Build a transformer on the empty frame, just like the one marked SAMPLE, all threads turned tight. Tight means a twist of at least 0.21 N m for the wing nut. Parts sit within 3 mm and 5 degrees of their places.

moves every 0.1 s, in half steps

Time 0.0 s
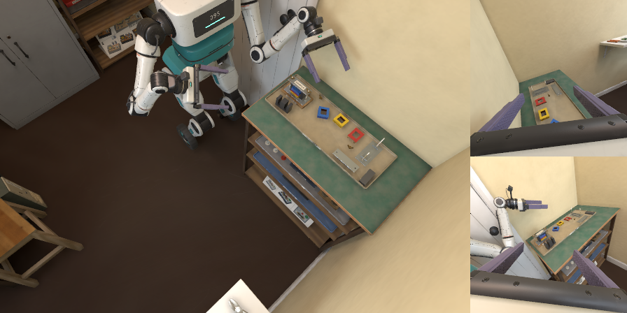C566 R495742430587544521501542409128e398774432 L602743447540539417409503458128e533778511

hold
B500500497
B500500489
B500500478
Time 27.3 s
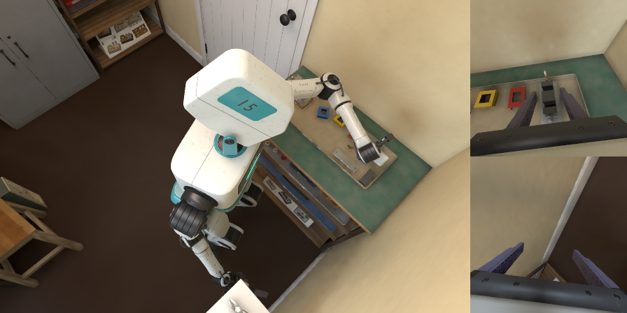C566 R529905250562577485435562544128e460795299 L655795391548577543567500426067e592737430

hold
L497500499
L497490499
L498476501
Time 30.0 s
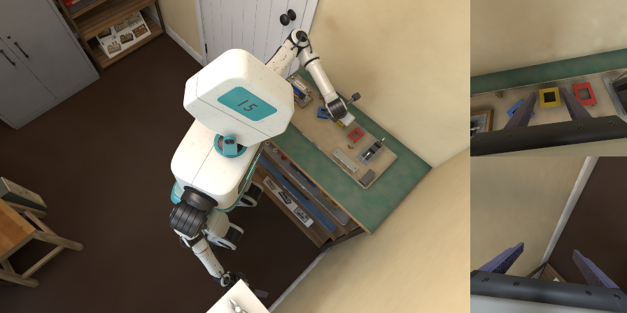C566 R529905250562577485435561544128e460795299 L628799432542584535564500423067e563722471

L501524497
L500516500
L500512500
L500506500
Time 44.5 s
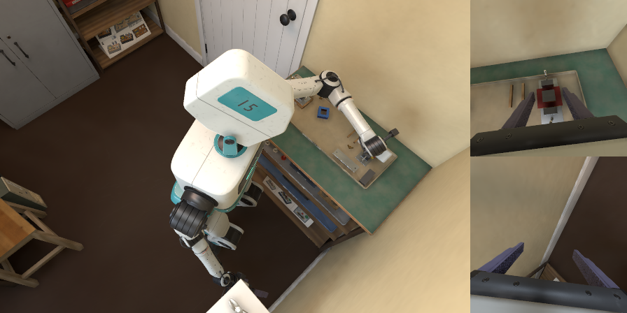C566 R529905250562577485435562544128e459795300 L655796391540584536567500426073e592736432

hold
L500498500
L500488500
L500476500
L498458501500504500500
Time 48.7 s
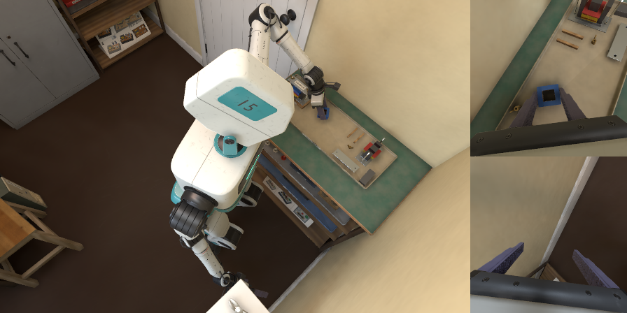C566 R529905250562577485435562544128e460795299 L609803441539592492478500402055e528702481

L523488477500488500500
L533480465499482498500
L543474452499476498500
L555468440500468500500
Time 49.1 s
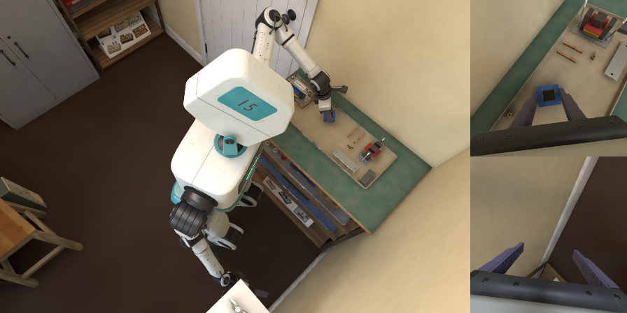C566 R529905250562577485435562544128e460795299 L615800434541591497492500400055e536707481

L563466433500464500500
L564466430500464500500
L564464430499464498500
L564464430499464498500
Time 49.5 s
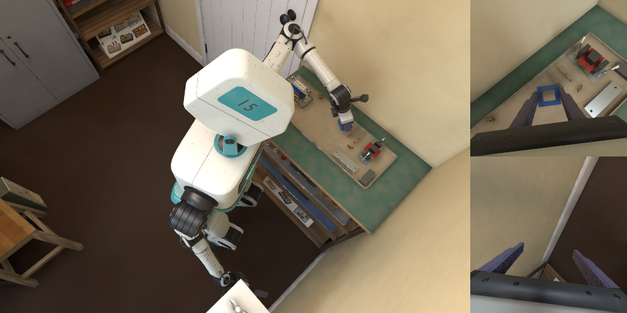C566 R529905250562577485435561544128e460795299 L629792418539592508519500402055e559718473

L563466433500464500500
L562466431500464500500
L561466429501464497500e590520409
L561466429501464497500
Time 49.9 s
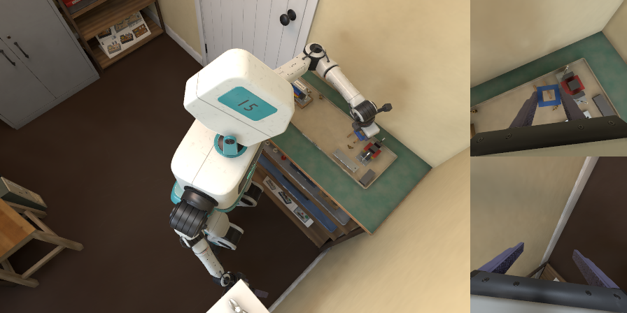C566 R529905250562577485435561544128e459795299 L643785403535592519546500411055e581726455

L557478435501466497500
L550504443500468500500
L535524459499478498500
L516532480499490498500
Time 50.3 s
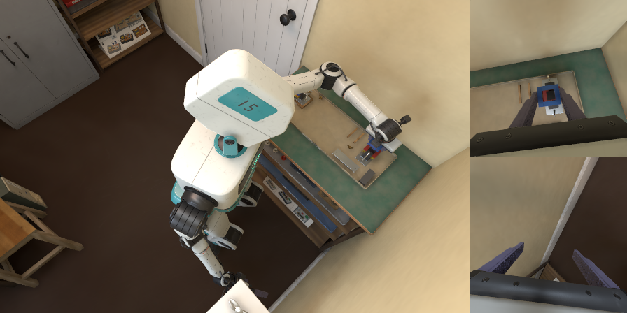C566 R529905250562577485435561544128e459795300 L654784390530592527566501425055e592729435

L503528497
L501514502
hold
hold
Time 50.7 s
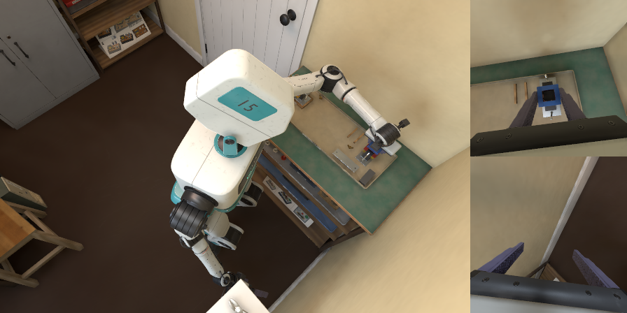C566 R529905250562577485435561544128e459795300 L654788390530592527566500425055e592730434

L498504501
L498508501
L500510500
L500508500
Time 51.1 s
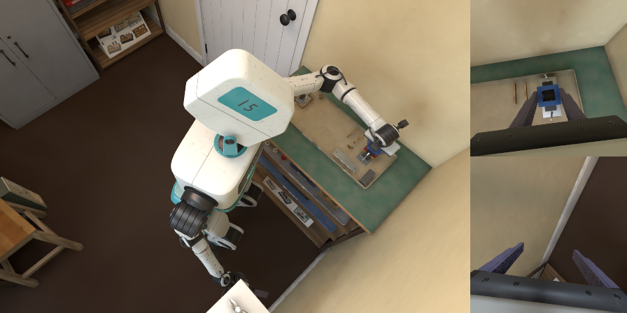C566 R529905250562577485435562544128e459795300 L654790390530592527566500425055e592731434

L500506500
L500504500
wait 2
L500500500
hold
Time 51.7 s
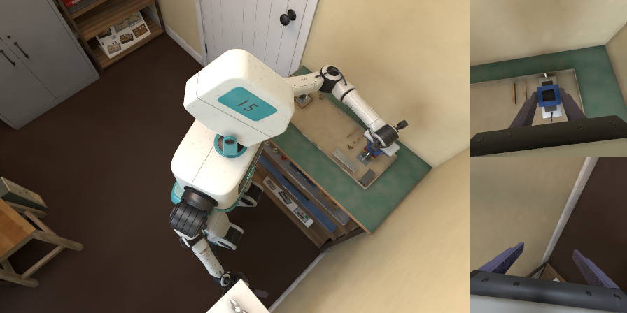C566 R529905250562577485435562544128e459795300 L654791390530592527566500425055e592731434

L498502501
L498508501
L500516500
L500516500
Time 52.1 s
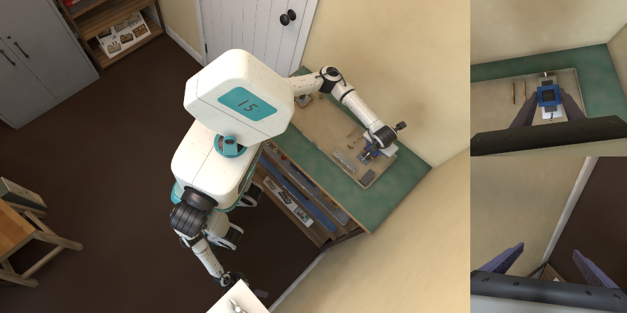C566 R529905250562577485435561544128e459795300 L654794390530592527566500425055e592732434

L500512500
hold
hold
L499502498500498500512
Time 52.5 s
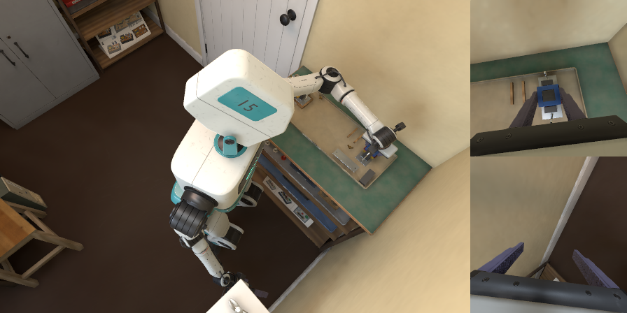C566 R529905250562577485435562544128e459795300 L654795390530591527567500425055e592733434

hold
L500500500500500500500
L500500500
L500498500
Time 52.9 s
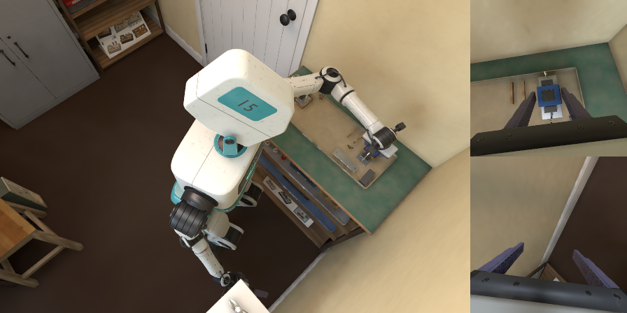C566 R529905250562577485435562544128e459795300 L654795390530591527567500426067e592733434

L500490500
L500478500
L500460500
L500446496502500499500
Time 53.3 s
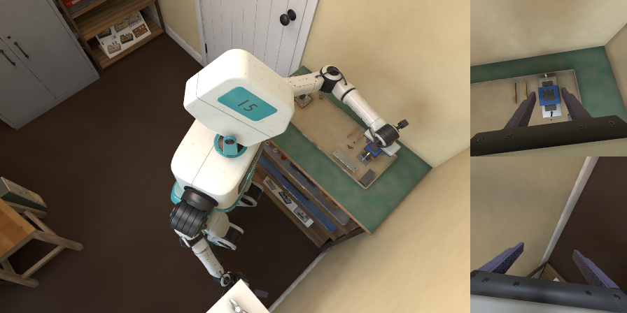C566 R529905250562577485435562544128e459795300 L654788390530591527567500426067e592731434

L494442474505498496500
L489448446508498492500
L483468423509496490500
L478492412509496490500e522490422
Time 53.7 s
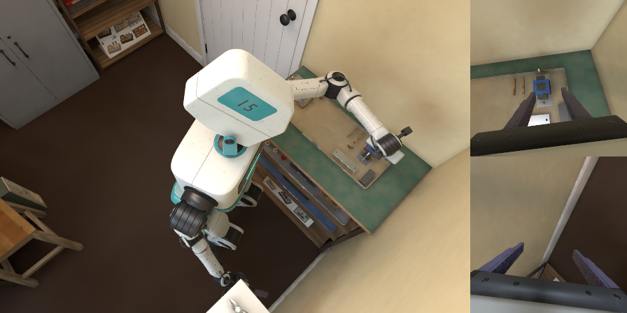C566 R529905250562577485435561544128e459795300 L651779377535588533568500427067e596728425

L479514413509496490500e519486416
L482532425510496492500e513492421
L491556456507496495500e505506448
L498570486e499518481
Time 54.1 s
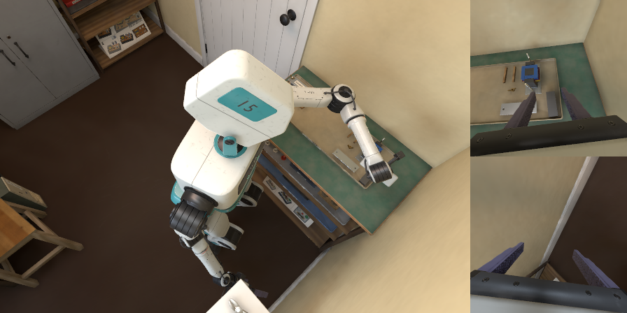C566 R529905250562577485435561544128e459795300 L648788364538584539571501429067e598727409

L500564500
L498544501
L500522500
hold
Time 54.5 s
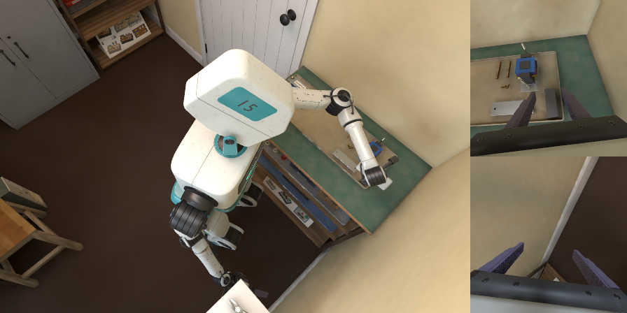C566 R529905250562577485435562544128e459795300 L648796364538584539571501429067e598731408

hold
hold
L504506505499502498469
L508512508
L505514507
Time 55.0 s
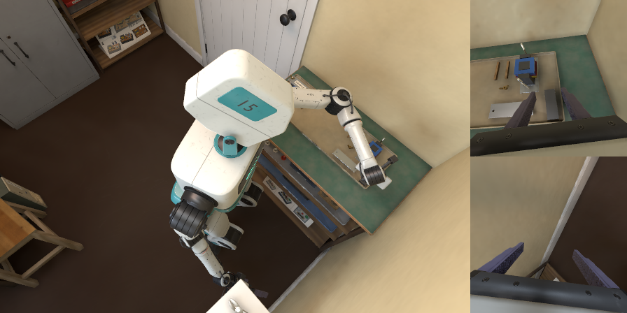C566 R529905250562577485435562544128e459795300 L649798365539584538570500429067e598732409

L501508502
L500504500
hold
hold
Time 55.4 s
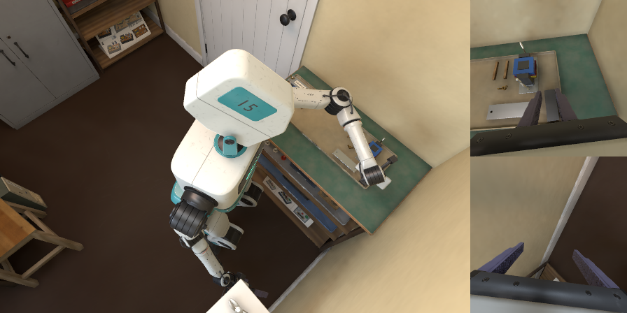C566 R529905250562577485435562544128e459795300 L649799365539584538570500429036e597732409

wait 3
L499504498
L501508497
L502512499
L500514500
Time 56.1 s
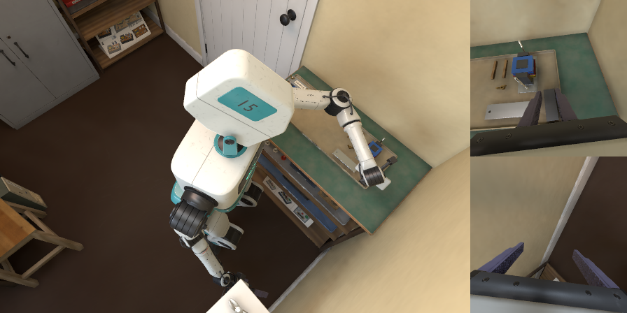C566 R529905250562577485435562544128e459795300 L649800365539584538570500429036e597733409

L500516500
L500514500
hold
hold
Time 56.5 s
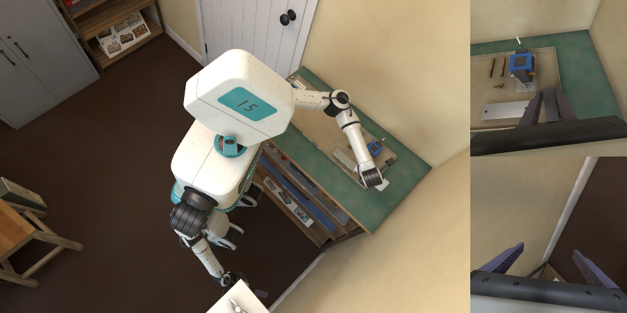C566 R529905250562577485435562544128e459795300 L649803365539584538570500429036e597734409

hold
L501500502500500500487
hold
L500500500
hold
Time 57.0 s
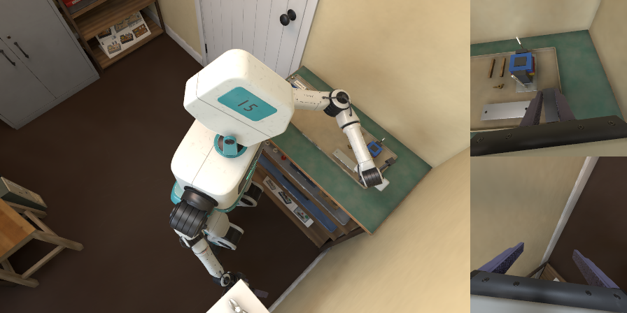C566 R529905250562577485435562544128e459795300 L649803365539584538570500429030e597734409

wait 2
L500494500
L500484500500500500490
L500464500
L499446498
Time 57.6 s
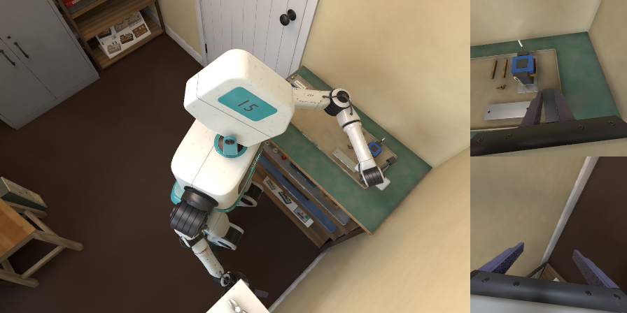C566 R529905250562577485435561544128e459795300 L649799365539584538570500429030e597732409

L503432507
L509422527500502500500
L515426552
L521442576501504502500
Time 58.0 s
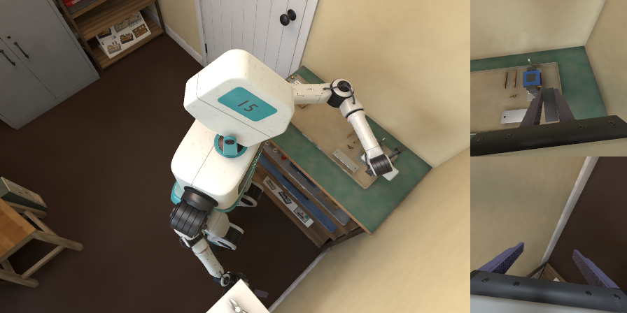C566 R529905250562577485435562544128e459795300 L651784371540584537569499428030e598725416

L526458589501504502500
L528466592500504500500
L523490577
L515532552500502500500
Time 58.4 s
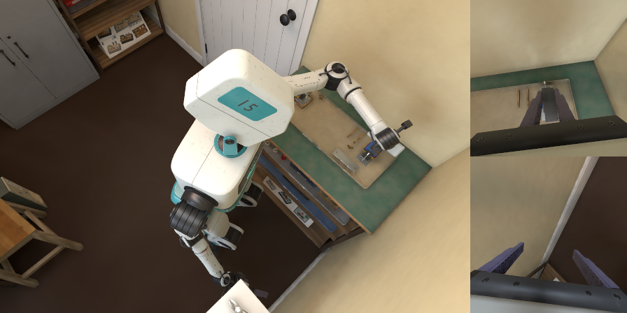C566 R529905250562577485435562544128e459795300 L657777390540584536567500426030e594722432

L507554527
L502548510
L500528500
hold
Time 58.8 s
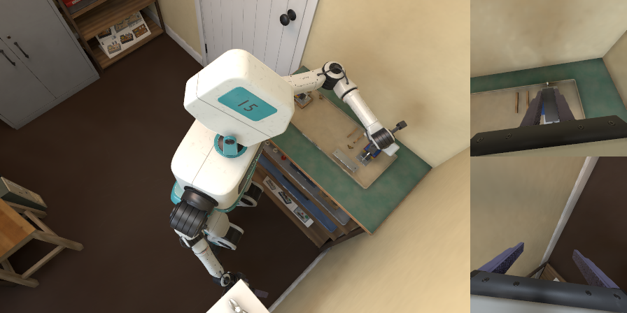C566 R529905250562577485435562544128e459795300 L658787393541584536567500425030e593726434

L499502498
hold
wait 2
L500502500
L500506500500502500500
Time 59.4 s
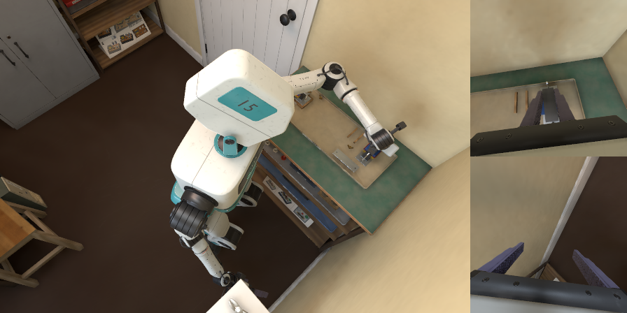C566 R529905250562577485435561544128e459795300 L658788393540584536567500425030e593726434

L500506500
L498504501
hold
hold
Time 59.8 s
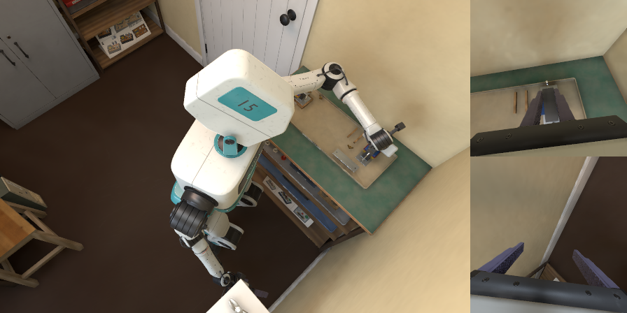C566 R529905250562577485435561544128e459795300 L658789393541584536566500425030e593727434

hold
L500498500500500500540
L500498500500500500540
L500498500500500500540
L500500500500500500540
L500502500500500500540
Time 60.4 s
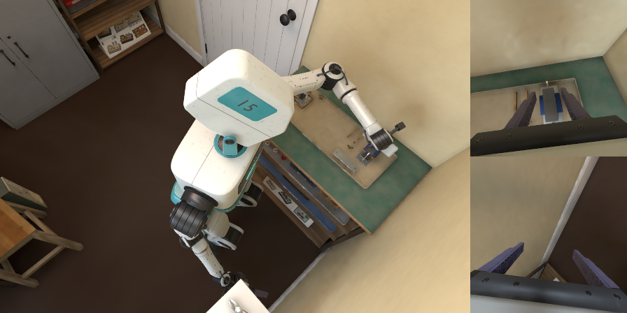C566 R529905250562577485435562544128e459795300 L658789393541584536566500425070e593727434

L500502500500500500540
L500500500500500500540
L500500500500500500538
hold
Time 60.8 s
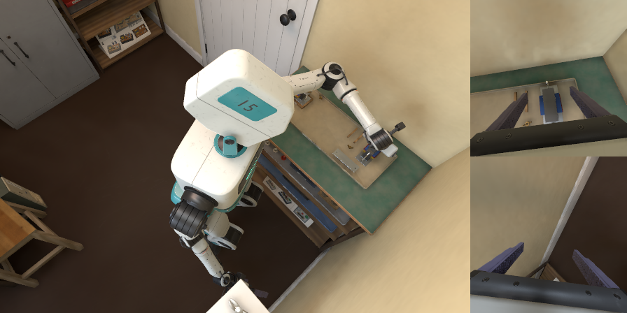C566 R529905250562577485435562544128e459795300 L658789393541584536566500425110e593727434

hold
hold
hold
L495502498
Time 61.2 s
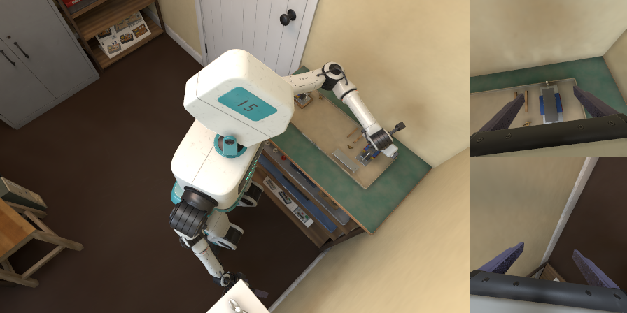C566 R529905250562577485435562544128e459795300 L658789393541584536566500425128e593727434

L484504494
L470506491e499498503
L454510484e499498503
L438514476
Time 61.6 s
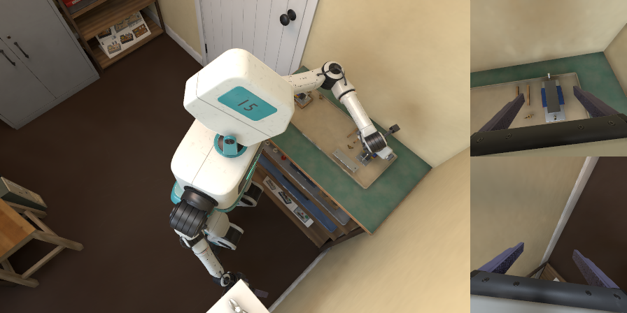C566 R529905250562577485435562544128e460795299 L652790391541584536566500425128e592726435

L420518470
L413520469
L415520468
L430516473501498502500
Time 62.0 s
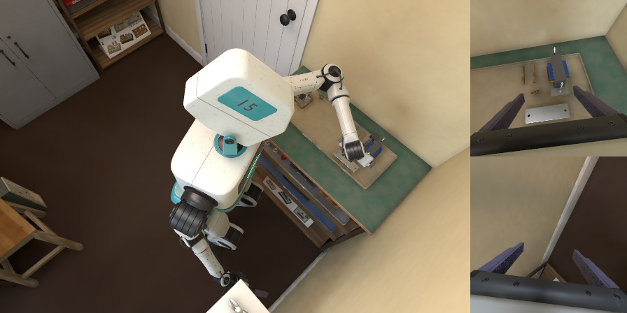C566 R529905250562577485435562544128e460795299 L633795384542584536566499425128e592730434

L451512481
L472508490
L488504496
L497500499
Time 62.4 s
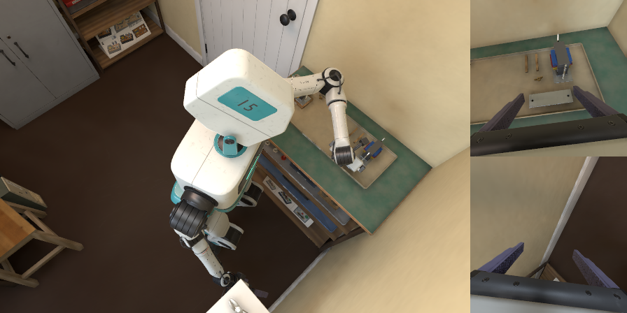C566 R529905250562577485435562544128e460795299 L626796382541584536566500425128e593732432

hold
hold
L502516499
L502530499
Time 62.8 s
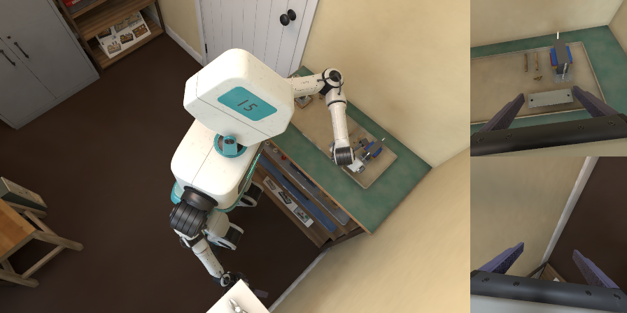C566 R529905250562577485435562544128e460795299 L626799382540584536567500425128e593732431

L502528499
L502520499
L502514499
L502508499
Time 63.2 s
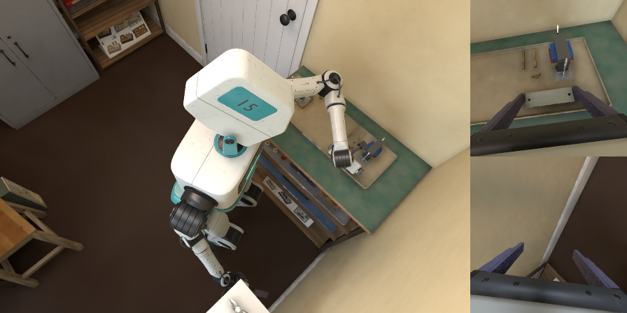C566 R529905250562577485435562544128e460795299 L627803381540584536567500425128e593734431

L500504500
hold
hold
L500500500500500500488
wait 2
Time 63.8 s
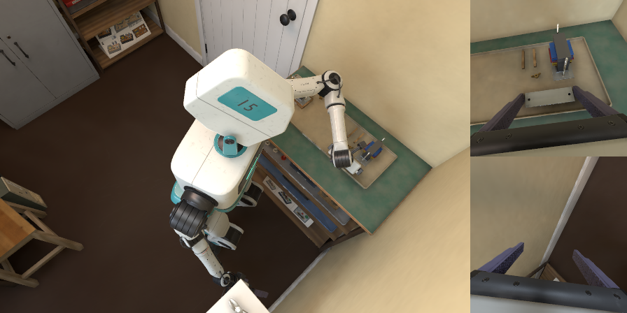C566 R529905250562577485435562544128e460795299 L627803381541584536567500425128e593734431

hold
hold
hold
L500498500
L500488500
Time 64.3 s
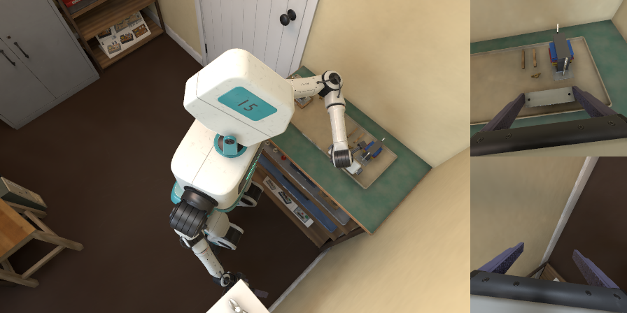C566 R529905250562577485435561544128e460795299 L626803381540584536566500425124e593734431

L500472500500500500490
L500450500e504474505
L502434499500504500500
L507434501500522500500
